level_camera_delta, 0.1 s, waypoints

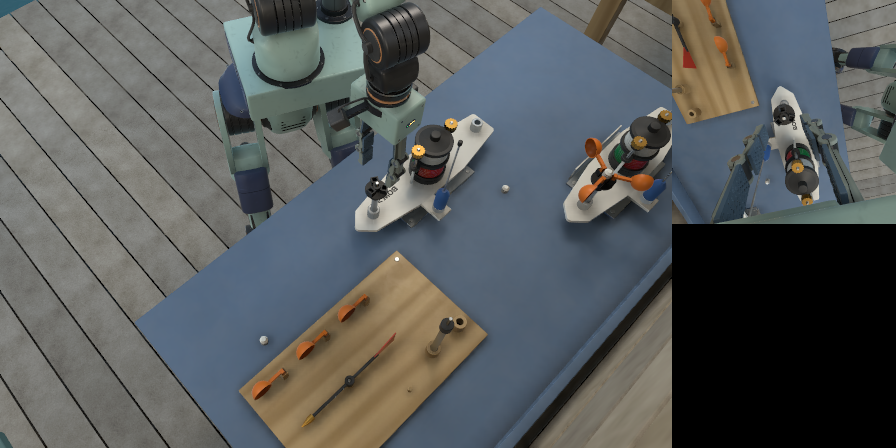R 76 780 530, 0 100 -1, -69 1 73, 51. Base. Camera 1004, 0 88 47, 100 0 0

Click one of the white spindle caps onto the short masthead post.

R501501500 B496486500
